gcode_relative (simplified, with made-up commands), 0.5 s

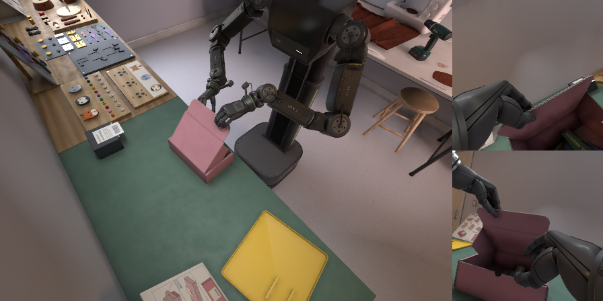R 517 -70 916, 45 63 -63, 83 -5 55, 35, tips 13 16 104, 17 64 105, 4 63 105, -10 63 102, -23 66 92. L 566 45 1007, 51 -34 -79, -84 0 -54, 0, tips 13 -32 104, 17 -42 105, 4 -44 105, -10 -46 101, -24 -42 92. Base. Camera 935 465 1629, -40 -40 -83, -74 67 4

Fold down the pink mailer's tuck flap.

T1 G91 G1 X-0.9 Y35.6 Z-27.6 A-4.7 B-11.7 C15.3 S35.1
T2 G91 G1 X-0.4 Y0.1 Z0.2
